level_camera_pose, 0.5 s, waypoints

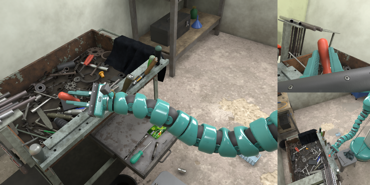R -280 538 549, -99 -11 11, 15 -48 87, 23. Camera 1136, -6 69 72, 100 8 0
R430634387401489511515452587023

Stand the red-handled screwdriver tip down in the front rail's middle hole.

R443630392425451544556489582018
